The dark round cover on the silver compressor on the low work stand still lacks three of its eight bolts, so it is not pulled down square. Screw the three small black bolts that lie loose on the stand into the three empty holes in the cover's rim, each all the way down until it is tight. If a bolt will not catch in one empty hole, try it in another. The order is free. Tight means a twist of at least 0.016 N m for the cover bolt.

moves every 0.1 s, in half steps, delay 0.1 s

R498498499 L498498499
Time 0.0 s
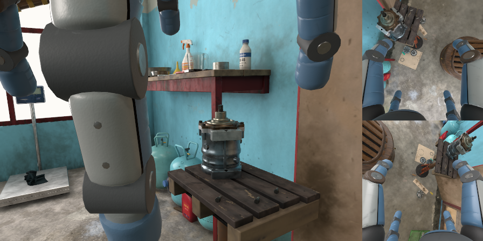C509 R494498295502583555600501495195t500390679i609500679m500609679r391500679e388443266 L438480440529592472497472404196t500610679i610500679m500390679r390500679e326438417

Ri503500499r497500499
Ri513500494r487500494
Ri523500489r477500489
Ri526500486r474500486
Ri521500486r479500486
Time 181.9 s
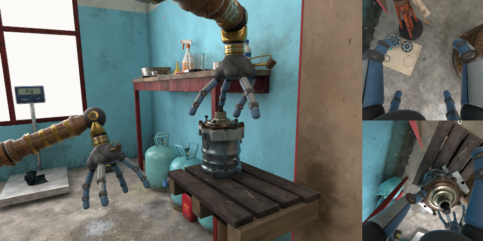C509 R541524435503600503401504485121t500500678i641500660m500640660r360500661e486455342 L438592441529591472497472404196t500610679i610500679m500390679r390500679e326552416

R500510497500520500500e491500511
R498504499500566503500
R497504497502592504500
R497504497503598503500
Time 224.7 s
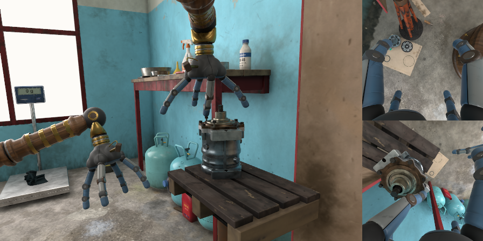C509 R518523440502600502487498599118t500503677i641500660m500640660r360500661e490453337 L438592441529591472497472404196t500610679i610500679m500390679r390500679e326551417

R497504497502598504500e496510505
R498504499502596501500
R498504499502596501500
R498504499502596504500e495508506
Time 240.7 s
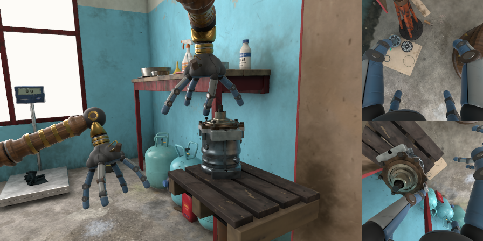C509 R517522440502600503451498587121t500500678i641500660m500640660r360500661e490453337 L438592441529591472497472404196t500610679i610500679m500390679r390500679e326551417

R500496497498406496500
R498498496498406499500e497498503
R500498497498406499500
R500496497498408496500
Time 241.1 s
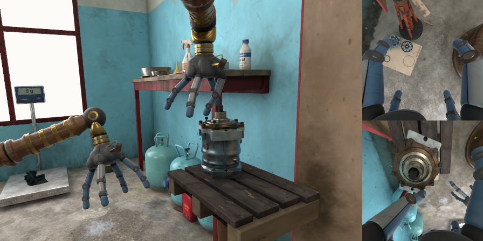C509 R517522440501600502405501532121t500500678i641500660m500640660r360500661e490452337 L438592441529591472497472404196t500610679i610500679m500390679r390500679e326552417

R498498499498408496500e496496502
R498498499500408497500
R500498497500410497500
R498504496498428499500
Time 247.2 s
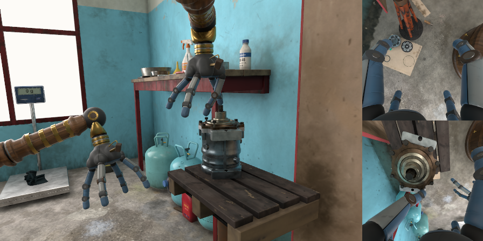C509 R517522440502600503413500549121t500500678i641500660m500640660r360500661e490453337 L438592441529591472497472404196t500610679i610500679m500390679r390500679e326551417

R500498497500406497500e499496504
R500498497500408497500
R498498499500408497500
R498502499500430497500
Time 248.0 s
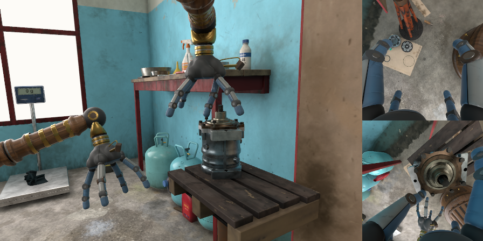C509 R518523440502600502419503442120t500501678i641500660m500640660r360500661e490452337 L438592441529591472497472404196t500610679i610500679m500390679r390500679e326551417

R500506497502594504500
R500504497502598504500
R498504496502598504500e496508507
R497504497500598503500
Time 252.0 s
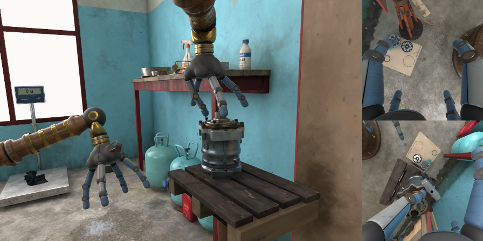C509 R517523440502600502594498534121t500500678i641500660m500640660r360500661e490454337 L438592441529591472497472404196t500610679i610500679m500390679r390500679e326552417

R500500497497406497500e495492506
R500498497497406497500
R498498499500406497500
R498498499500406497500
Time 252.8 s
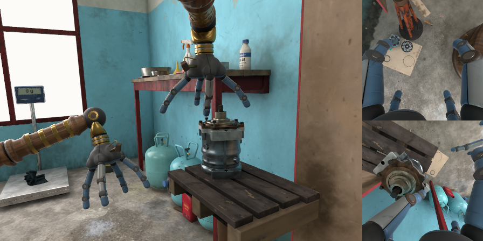C509 R518522440502600503476498597121t500500678i641500660m500640660r360500661e490452337 L438592441529591472497472404196t500610679i610500679m500390679r390500679e326551417

R501498496497406497500
R500496497498406496500
R497498497500406497500e499496504
R498498499500406497500
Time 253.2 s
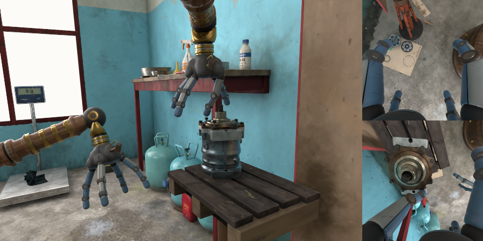C509 R518522440502600502418500557121t500500678i641500660m500640660r360500661e490452337 L438592441529591472497472404196t500610679i610500679m500390679r390500679e326552417

R500498497498406496500
R500498497498408496500
R498498499500410497500e498496509
R500498497498410499500
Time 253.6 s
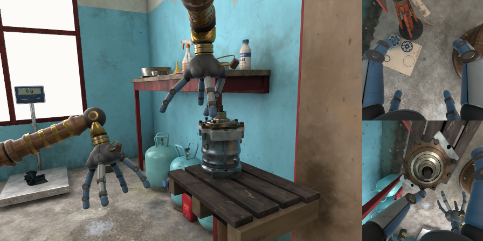C509 R517522440502600502401503488121t500500678i641500660m500640660r360500661e490451337 L438592441529591472497472404196t500610679i610500679m500390679r390500679e326552417

R500502497498426499500
R497510497501464498500
R498510499501510498500
R500506497502554501500e497504503
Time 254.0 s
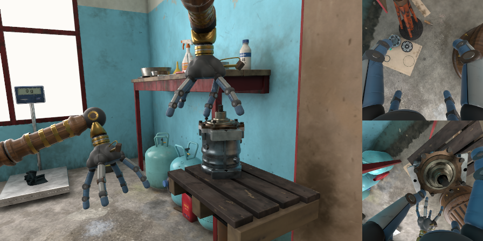C509 R517523440502600503419503441120t500501678i641500660m500640660r360500661e490451337 L438592441529591472497472404196t500610679i610500679m500390679r390500679e326551417

R498506496502584504500
R498506496502594504500
R498506496500594503500e495506503
R498506496500594503500
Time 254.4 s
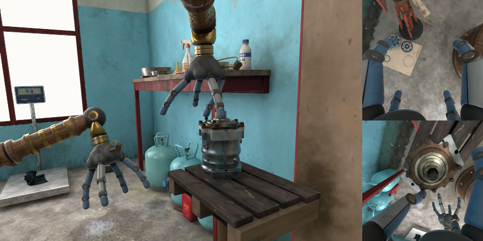C509 R518523440502600503401502490119t500502678i641500660m500640660r360500661e490452336 L438592441529591472497472404196t500610679i610500679m500390679r390500679e326552417

R498506496502596504500
R498506496502598504500e496506507
R498504496500598503500
R497504497500598503500
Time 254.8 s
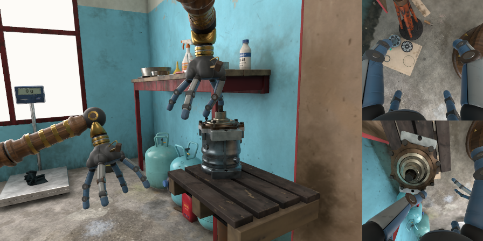C509 R518524440502600503419500558118t500503677i641500660m500640660r360500661e490452337 L438592441529591472497472404196t500610679i610500679m500390679r390500679e326552417

R497504497503596503500e499508504
R497504497503596503500
R498504496502598504500
R498504499502598504500e494510508
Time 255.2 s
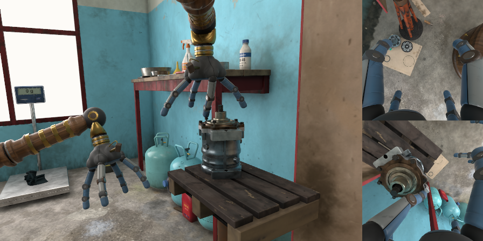C509 R518524440502600503478498598118t500503677i641500660m500640660r360500661e490453337 L438592440529591472497472404196t500610679i610500679m500390679r390500679e326552417

R498504499500596503500
R500504497500596503500e494506508
R498504496503598503500
R500504497503598503500e499508502
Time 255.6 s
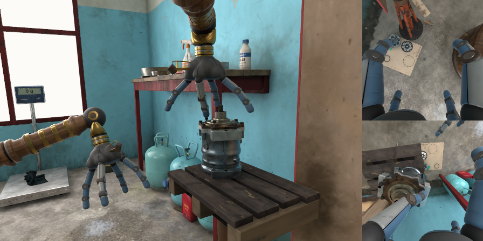C509 R517524440502600502549497587118t500503677i641500660m500640660r360500661e490454337 L438592441529591472497472404196t500610679i610500679m500390679r390500679e326551417

R500504497502596504500
R500504497502596504500
R498504496502598501500e497508503
R498504496502598501500
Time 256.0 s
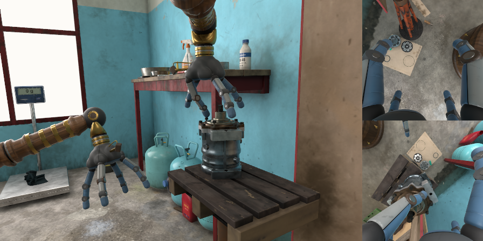C509 R517524440501600503595498532117t500504676i641500660m500640660r360500661e490456337 L438592441529591472497472404196t500610679i610500679m500390679r390500679e326552417

R498504496502598504500
R498504496502596504500e491532508
R500504497502596501500
R497504497502598501500
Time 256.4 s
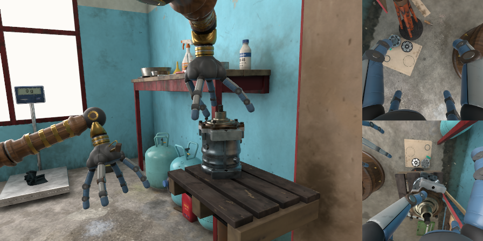C509 R518524440501600503592500460117t500504676i641500660m500640660r360500661e489459337 L438592441529591472497472404196t500610679i610500679m500390679r390500679e326552417

R497504497503596503500e498508506
R498504496502564501500
R501502496500526500500
hold
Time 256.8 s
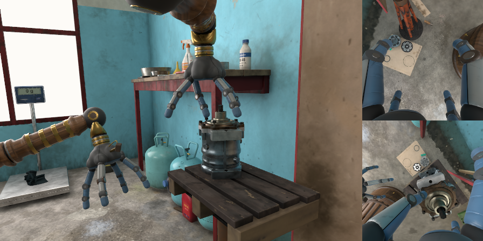C509 R517524440502600503550502414117t500504676i641500660m500640660r360500661e489461337 L438592441529591472497472404196t500610679i610500679m500390679r390500679e326552417

hold
R500496497
R500490497500494500500
R498490499500460500500e500484500
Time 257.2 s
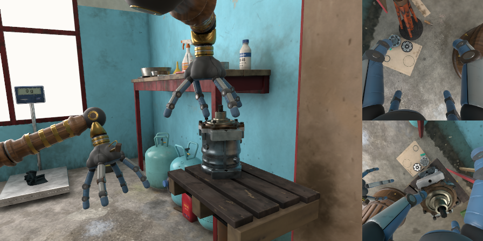C509 R518524440502600503548501413118t500503677i641500660m500640660r360500661e489461338 L438592441529591472497472404196t500610679i610500679m500390679r390500679e326552417

R497494497500424497500e503482503
R498496496500408497500
R500498497498404499500
R500496497498404499500e498490506
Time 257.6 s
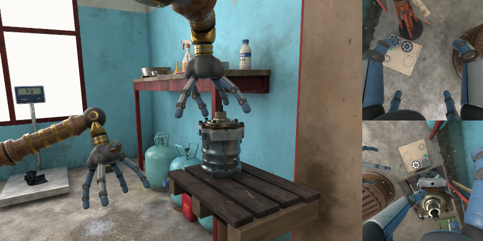C509 R517523440502600503578500438120t500500678i641500660m500640660r360500661e489458337 L438592441529591472497472404196t500610679i610500679m500390679r390500679e326552417

R498498499498404496500
R500496497498406496500
R498500499498406499500e496492507
R500498497498404499500
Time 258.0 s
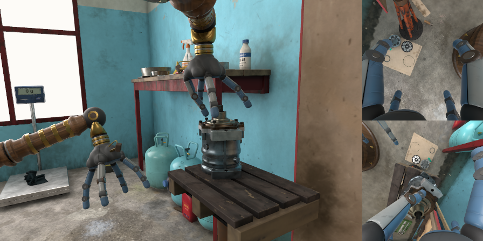C509 R517523440502600503599498516121t500500678i641500660m500640660r360500661e490457337 L438592441529591472497472404196t500610679i610500679m500390679r390500679e326552417

R500498497500404497500
R497498497500406497500
R500498497498406496500e498490506
R500498497498406496500
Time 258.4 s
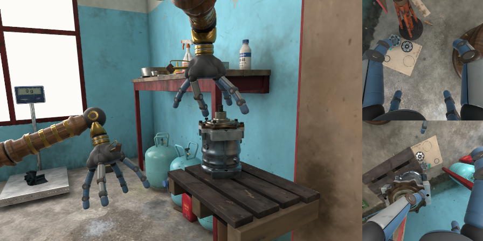C509 R517523440501600503563497578121t500500678i641500660m500640660r360500661e490456337 L438592441529591472497472404196t500610679i610500679m500390679r390500679e326552417

R500496497497406497500
R500500497497406497500
R498498499500404497500e499494504
R498498499500404497500
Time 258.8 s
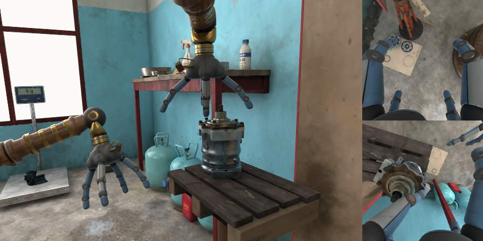C509 R518523440502600502495498600121t500500678i641500660m500640660r360500661e490454337 L438592441529591472497472404196t500610679i610500679m500390679r390500679e326551417

R500496497498406496500
R500498497498406496500e498494506
R498498499498406499500
R500498497498406499500
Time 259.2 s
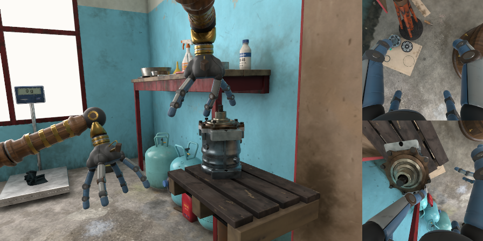C509 R517523440502600503429500571121t500500678i641500660m500640660r360500661e490453337 L438592441529591472497472404196t500610679i610500679m500390679r390500679e326552417

R497498497500406497500e499498504
R498498496498408496500
R500496497498408496500
R498498499500408497500e498500506
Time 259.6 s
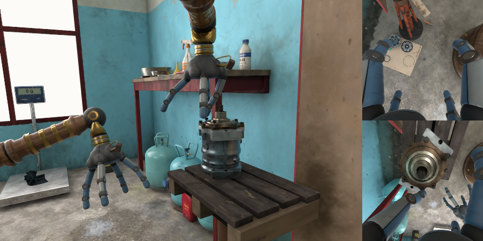C509 R517523440502600502400502506121t500500678i641500660m500640660r360500661e490452337 L438592441529591472497472404196t500610679i610500679m500390679r390500679e326552417

R498498499500410497500
R500500497500428497500
R500508497500464500500
R500510497500508500500e496504507
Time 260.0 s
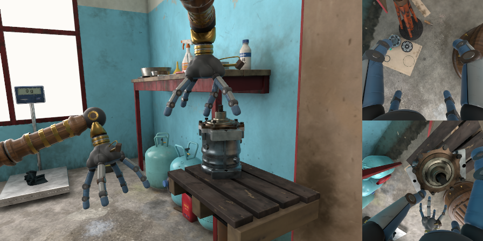C509 R517523440502600503417503444121t500500678i641500660m500640660r360500661e490452337 L438592441529591472497472404196t500610679i610500679m500390679r390500679e326551416

R498506499502554501500e496504507
R497506497502584501500
R498506496502594504500e497504503
R498506496502594504500
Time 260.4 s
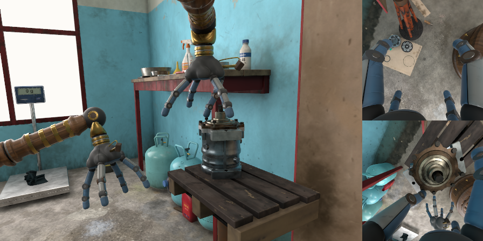C509 R518524440503600503404503472119t500501678i641500660m500640660r360500661e490452337 L438592441529591472497472404196t500610679i610500679m500390679r390500679e326551417

R500506497500594503500
R497506497500596503500
R497504497503598503500e498508506
R498504496503598503500
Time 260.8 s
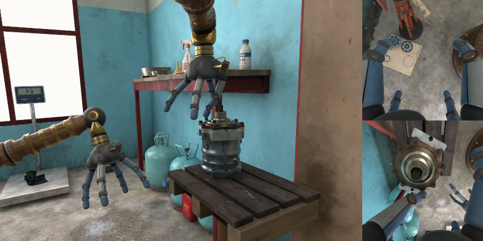C509 R518524440502600502409501542118t500502677i641500660m500640660r360500661e490453337 L438592441529591472497472404196t500610679i610500679m500390679r390500679e326552417

R498504496502596504500
R497506497502596504500e495508509
R497504497500598503500
R497504497500598503500
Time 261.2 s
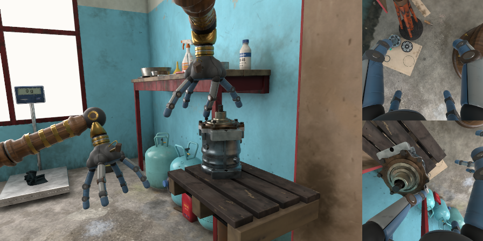C509 R518524440502600503461498592118t500503677i641500660m500640660r360500661e490454337 L438592441529591472497472404196t500610679i610500679m500390679r390500679e326551416

R497504497503596503500e498512506
R497504497503596503500
R497504497503598503500e498508506
R498504499502598504500
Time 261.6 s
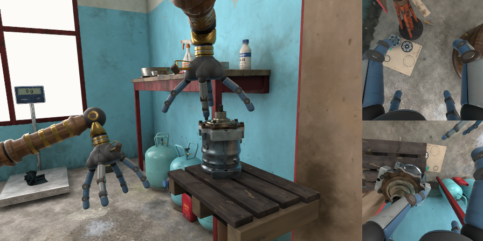C509 R518524440502600503532497595118t500502677i641500660m500640660r360500661e490456337 L438592441529591472497472404196t500610679i610500679m500390679r390500679e326551416

R498504499502594504500e496500507
R497504497502592504500
R497504497502590501500e497502503
R500504497502592501500
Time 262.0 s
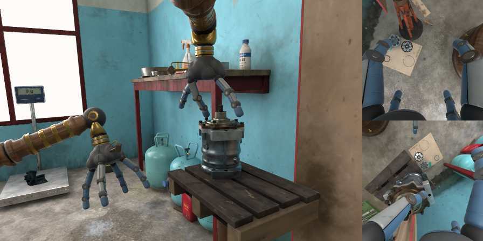C509 R517524440501600503587497550117t500503677i641500660m500640660r360500661e490456337 L438592441529591472497472404196t500610679i610500679m500390679r390500679e326552417

R500504497503596503500
R498504496502598504500e496510505
R497504497502596504500
R497504497503596503500e499508502
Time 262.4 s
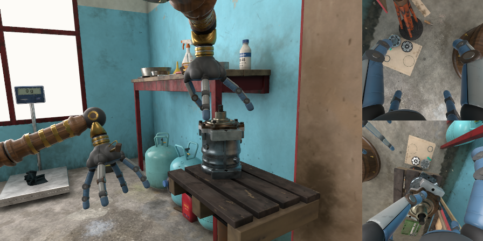C509 R518524440502600503598499481117t500504677i641500660m500640660r360500661e490457337 L438592441529591472497472404196t500610679i610500679m500390679r390500679e326552416

R497504497503598503500
R498504496500596503500
R497504497500572503500
hold
